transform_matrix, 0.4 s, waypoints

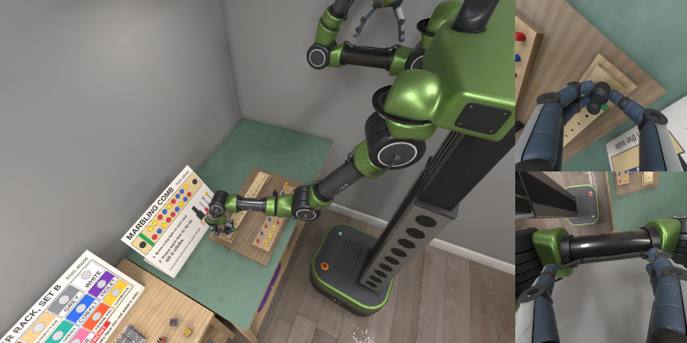R 260 -218 1526, 0 0 -100, 100 0 0, 126, tips 0 -75 146, 12 74 147, -12 74 147. L 584 446 854, -17 -13 -98, 76 61 -22, 19, tips 0 18 144, 12 -17 146, -12 -18 146. Base. Camera 77 759 1898, 42 -50 -76, -83 -55 -9
right matrix: 0.000 1.000 -0.002 0.260 1.000 0.000 -0.002 -0.218 -0.002 -0.002 -1.000 1.526; gripper: 0.126; thumb: 0.000 -0.075 0.146; index: 0.012 0.074 0.147; middle: -0.012 0.074 0.147
left matrix: -0.623 0.763 -0.170 0.584 0.782 0.609 -0.132 0.446 0.003 -0.215 -0.977 0.854; gripper: 0.019; thumb: 0.000 0.018 0.144; index: 0.012 -0.017 0.146; middle: -0.012 -0.018 0.146
base: 0.000 0.000 0.000

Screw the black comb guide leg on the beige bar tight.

right matrix: 0.000 1.000 -0.002 0.260 1.000 0.000 -0.003 -0.218 -0.003 -0.002 -1.000 1.526
left matrix: -0.762 0.632 -0.141 0.585 0.647 0.745 -0.160 0.446 0.004 -0.213 -0.977 0.855; gripper: 0.023; thumb: 0.000 0.021 0.144; index: 0.012 -0.019 0.146; middle: -0.012 -0.020 0.146
